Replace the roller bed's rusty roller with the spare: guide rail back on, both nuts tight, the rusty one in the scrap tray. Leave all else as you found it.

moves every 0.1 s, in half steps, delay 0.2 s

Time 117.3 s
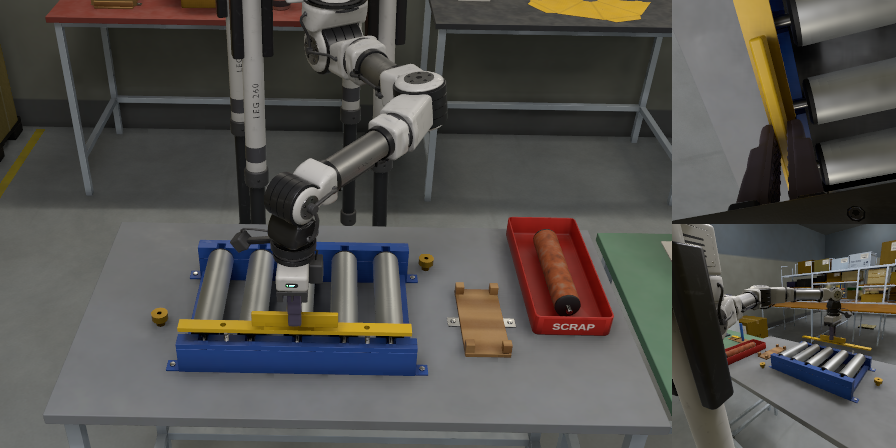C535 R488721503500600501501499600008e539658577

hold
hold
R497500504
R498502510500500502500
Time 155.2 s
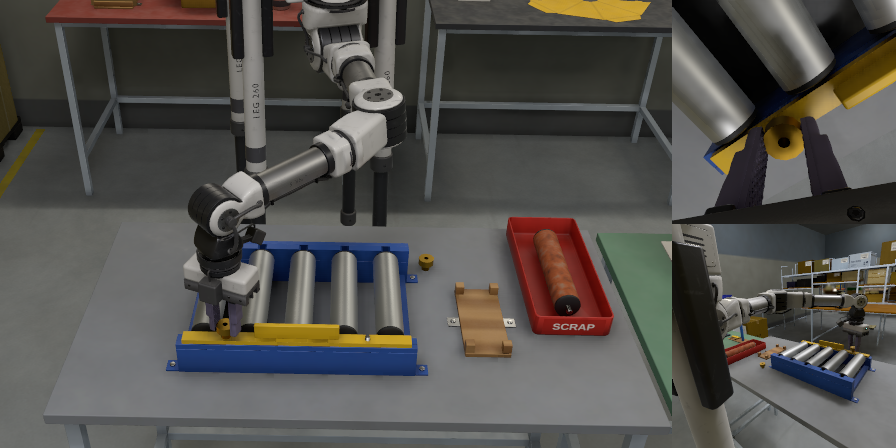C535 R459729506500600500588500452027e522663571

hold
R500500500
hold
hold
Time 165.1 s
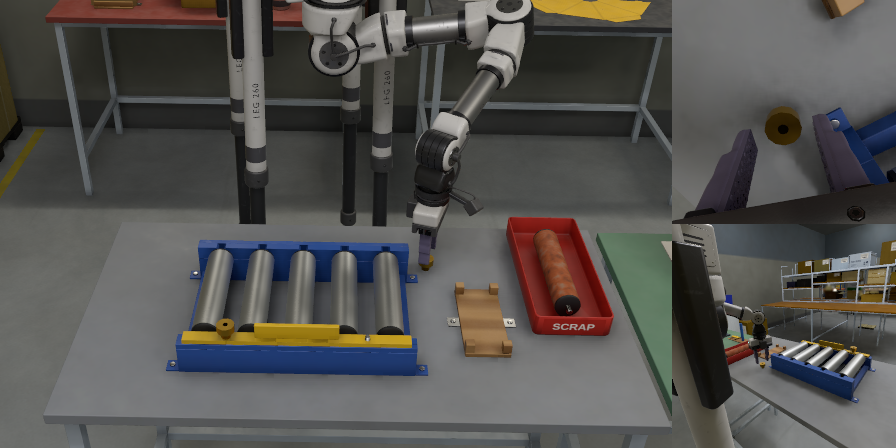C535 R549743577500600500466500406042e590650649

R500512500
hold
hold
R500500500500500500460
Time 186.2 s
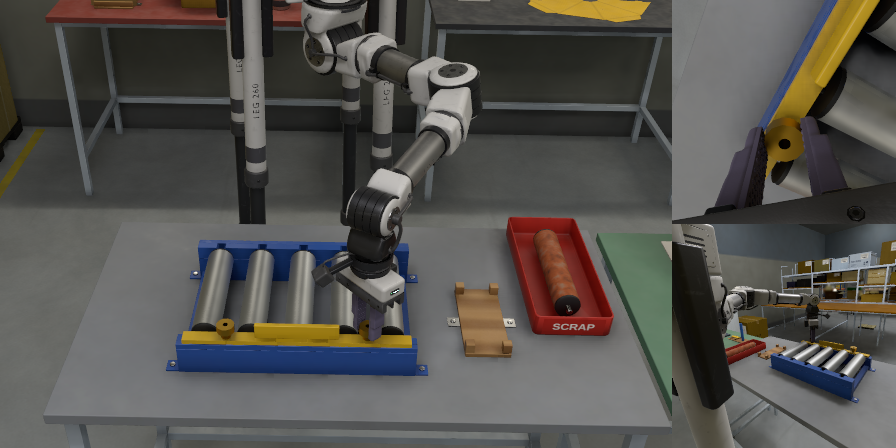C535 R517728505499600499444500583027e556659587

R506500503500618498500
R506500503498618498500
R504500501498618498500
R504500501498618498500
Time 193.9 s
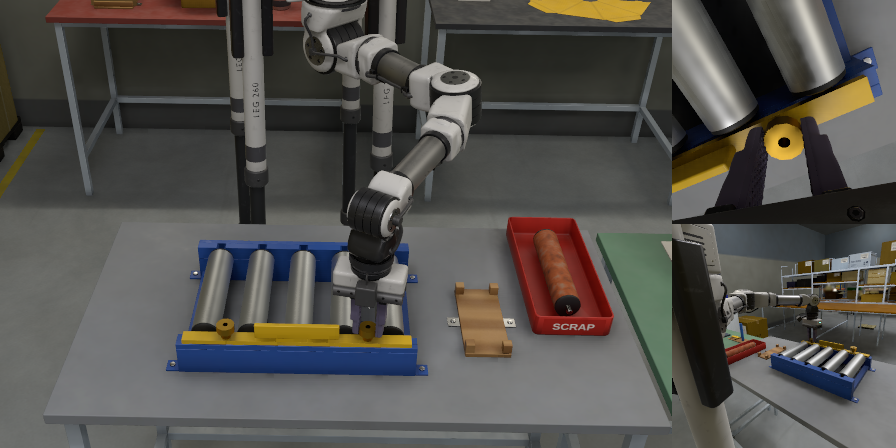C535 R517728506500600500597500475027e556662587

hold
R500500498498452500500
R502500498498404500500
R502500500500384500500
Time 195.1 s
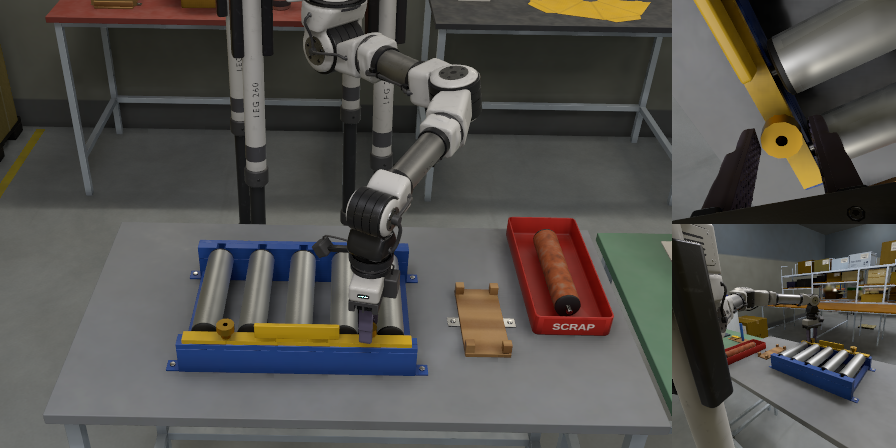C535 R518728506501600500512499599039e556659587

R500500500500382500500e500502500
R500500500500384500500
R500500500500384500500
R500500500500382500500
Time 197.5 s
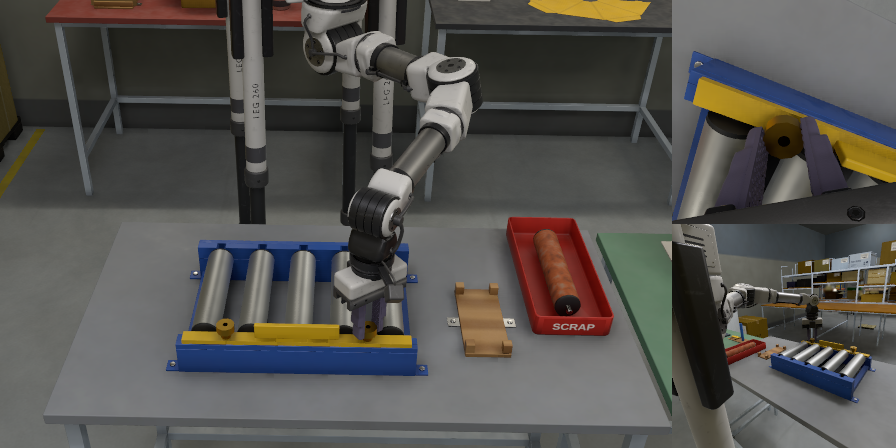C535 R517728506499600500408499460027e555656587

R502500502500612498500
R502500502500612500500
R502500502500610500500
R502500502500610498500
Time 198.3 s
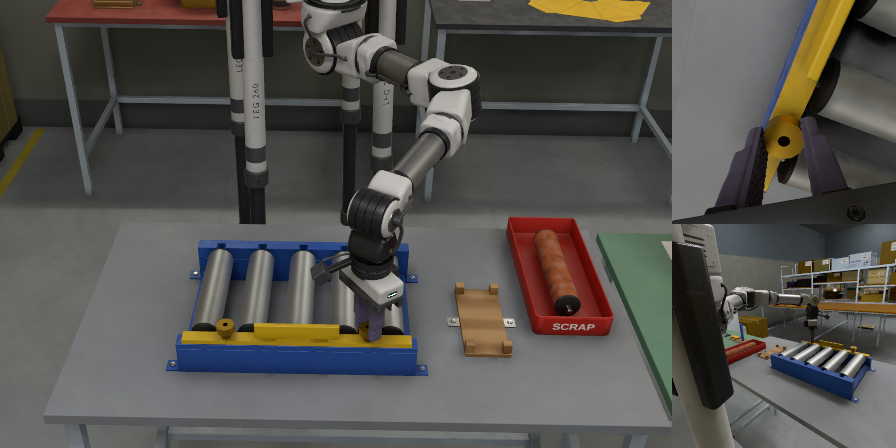C535 R517728506500600500453499588027e556659587

R502500502500608498500
R502500502498598498500
R502500502498582500500
R502500502500550500500
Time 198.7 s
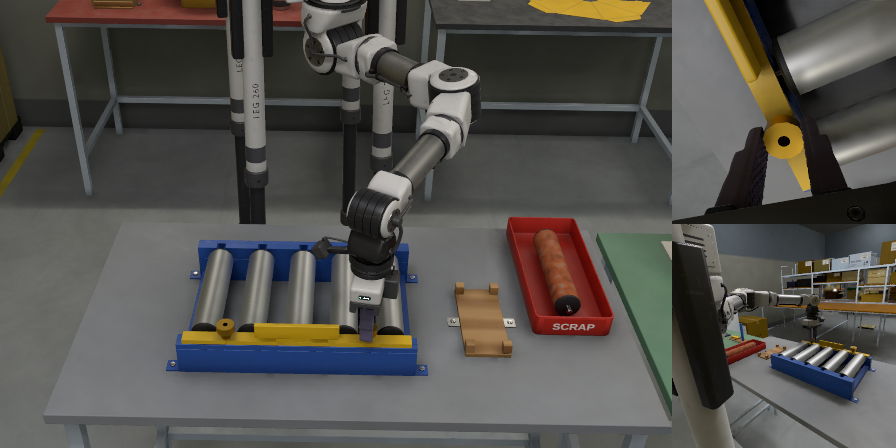C535 R517728506500600501528499596027e556660587

hold
hold
hold
R502500502500528500500
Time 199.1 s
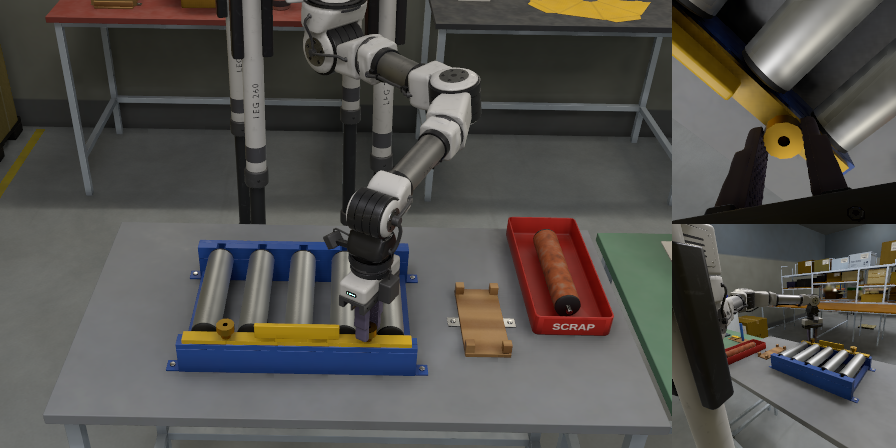C535 R517729506500600500554500584027e556661587

R502500502500556500500
R502500502500568500500
R502500502500564500500
R502500502500544500500
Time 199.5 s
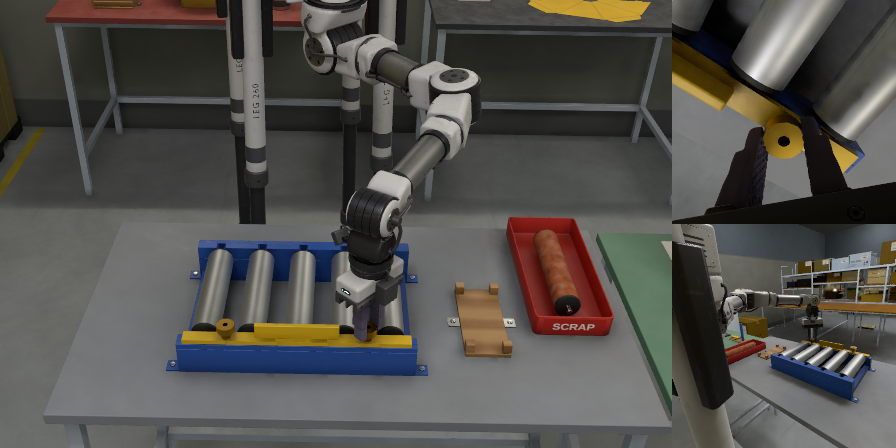C535 R517729506500600500573500569027e556661587

hold
hold
hold
R502500502500522498500
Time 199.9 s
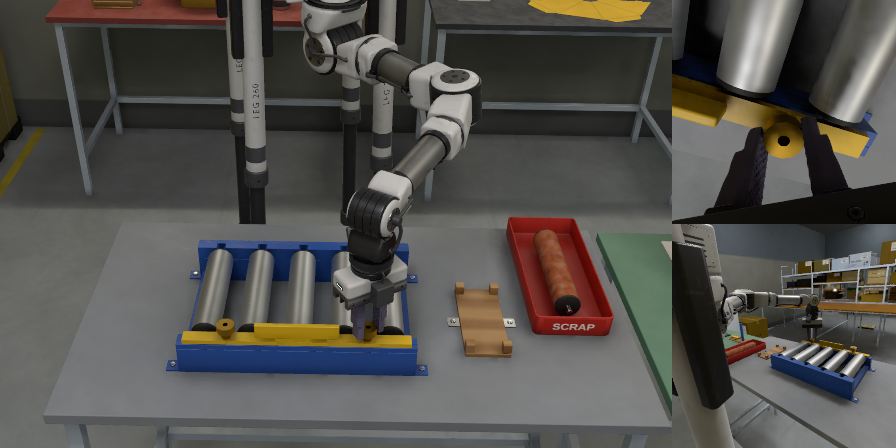C535 R517729505500600499586500551027e556661587

R502500502500534498500
R502500502500528500500
hold
hold
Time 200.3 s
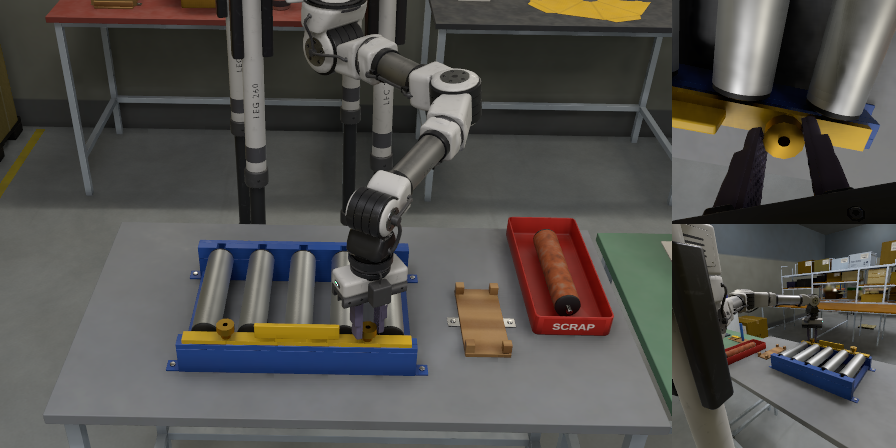C535 R517729506500600499592500539029e556661587

R502500502502504500514
hold
hold
hold
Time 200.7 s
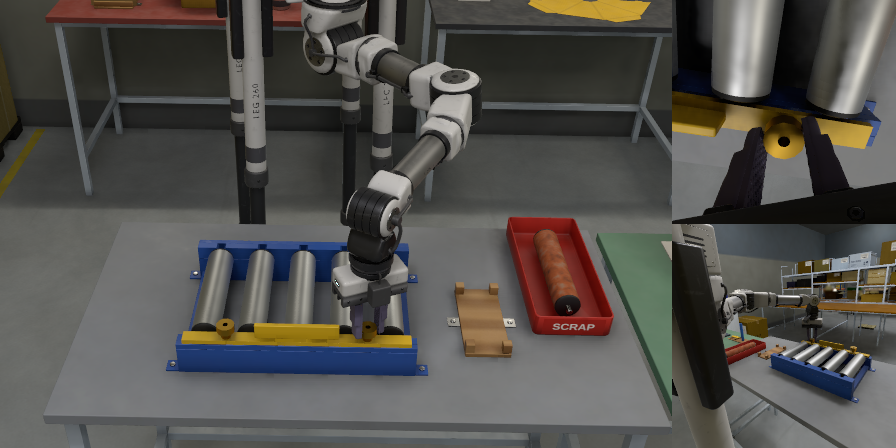C535 R517729506500600500593500538031e556662587

hold
hold
R500492500
R500484500
R500470502498500500500
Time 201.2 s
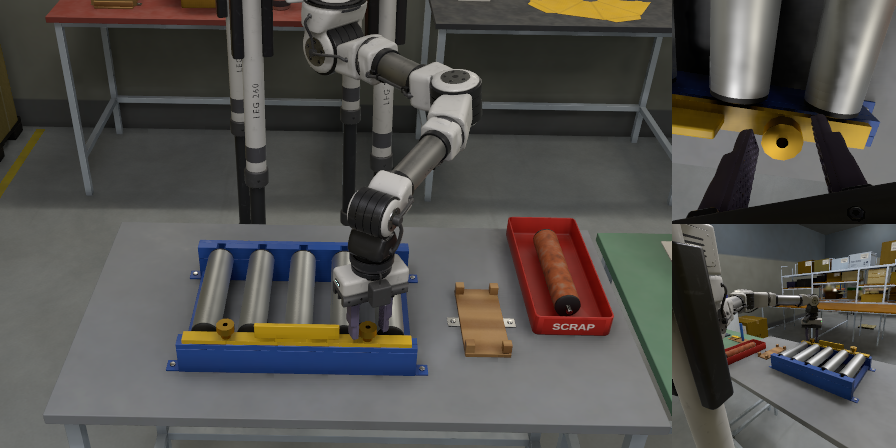C535 R518729506500600500593500536043e556662587

R499458506494500499510
R499446516484500497500
R499440528472500497529
R498440542458500497500
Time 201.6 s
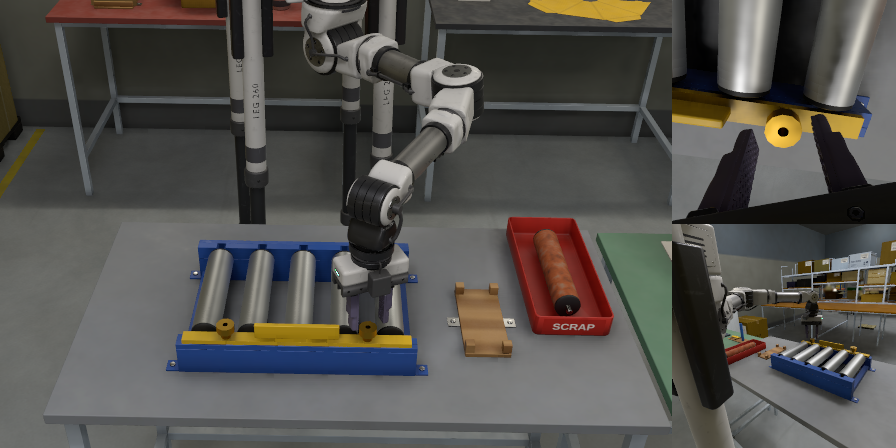C535 R517723506500600498593500536043e557658588

R496442554446500494540
R493442564440500493529e575466603
R492444568438502495529e563478601
R491450563442502496500e551490590
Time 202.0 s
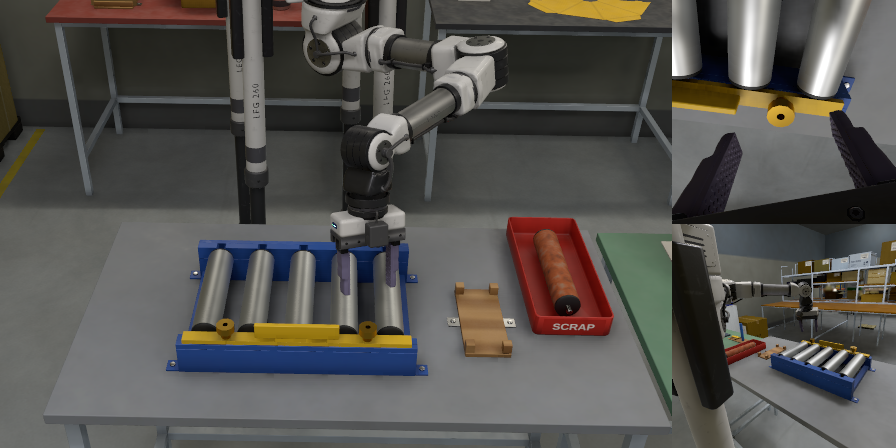C535 R517710514504595469593507536077e571649603

R490456553452502495505
R493468537466502498500
R496482522480500498500
R498492510490500498500
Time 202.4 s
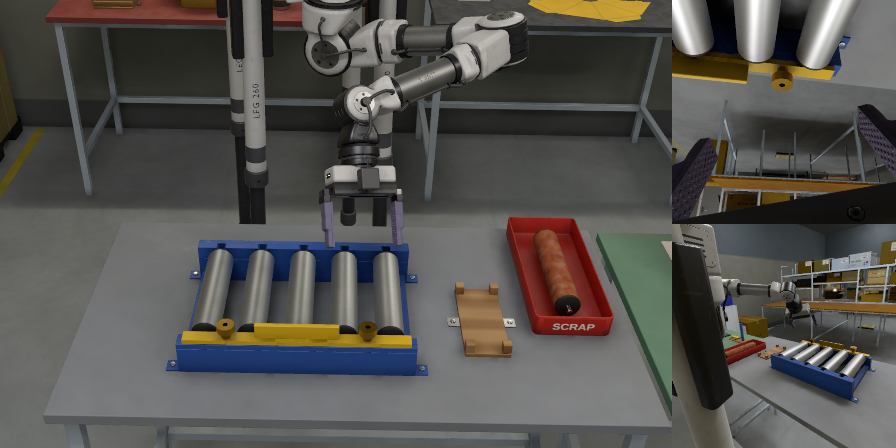C535 R516699527508574433594517530110e582646622

hold
R500500500500500500500
hold
hold
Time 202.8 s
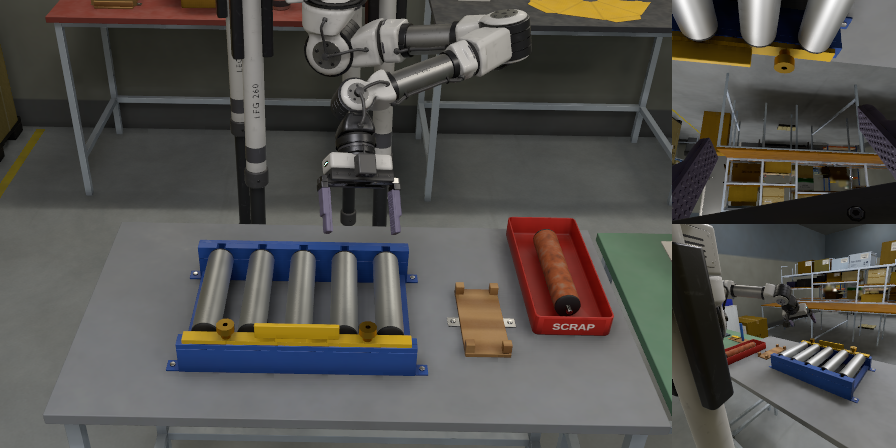C535 R515696530508566426594519528110e584647625

hold
hold
hold
hold
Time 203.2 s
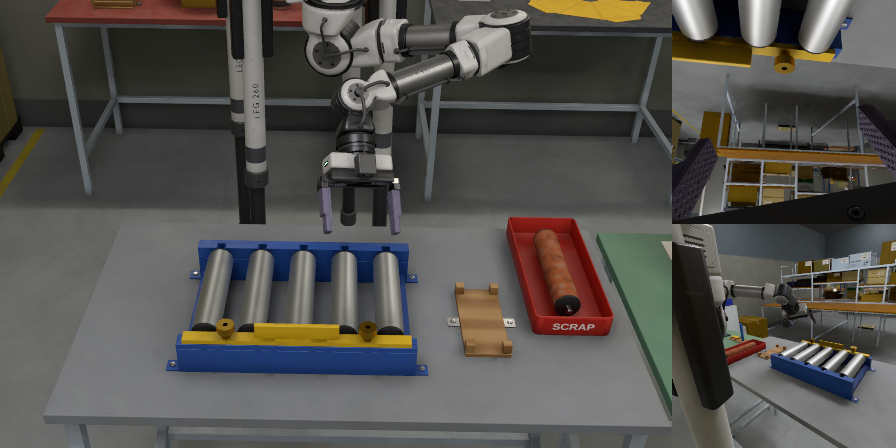C535 R515696530508567426594519528110e583647625

hold
hold
hold
hold
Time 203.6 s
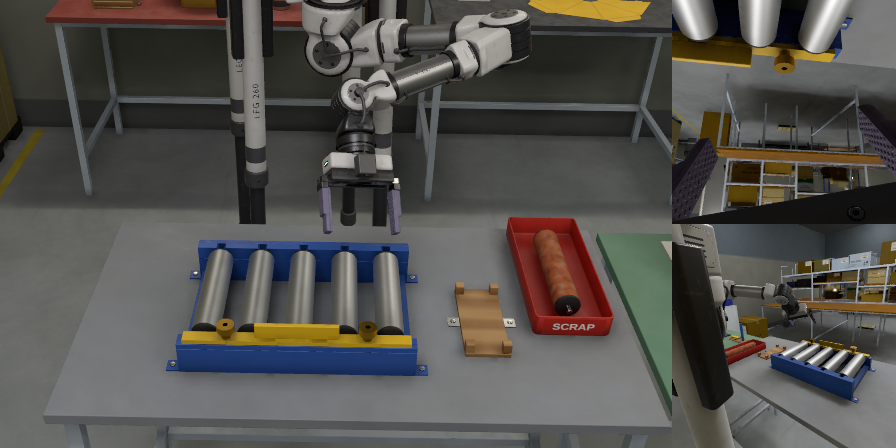C535 R515696530508567426594519528110e583647625

done
